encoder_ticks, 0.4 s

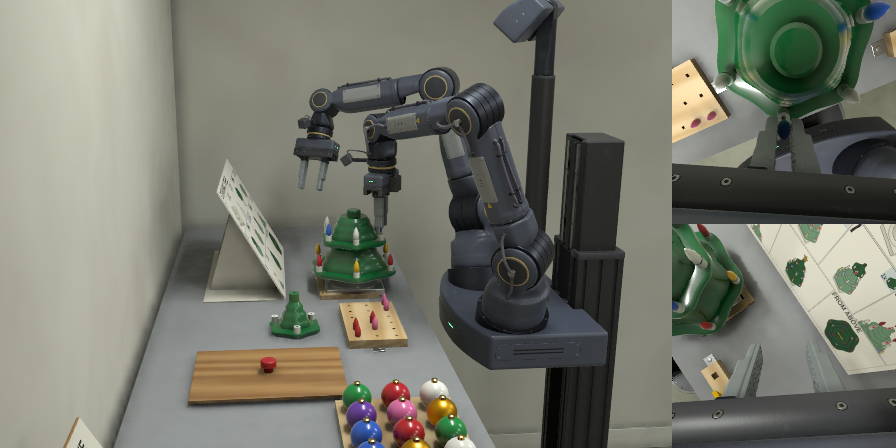R joints -34 20 -60 82 23 78 -88, 485 -291 1064, 20 35 -91, 87 -50 0, 42. L joints -36 26 18 95 -21 77 31, 333 -44 1025, 0 0 -100, -50 -87 0, 12. Torso joints 452. Base. Camera 605 1850 1524, -8 -96 -26, -100 9 0
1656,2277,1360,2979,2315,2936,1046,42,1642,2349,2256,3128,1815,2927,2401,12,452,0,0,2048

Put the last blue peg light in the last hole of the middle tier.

1656,2277,1360,2979,2315,2936,1046,42,1646,2355,2253,3144,1810,2906,2403,7,452,0,0,2048
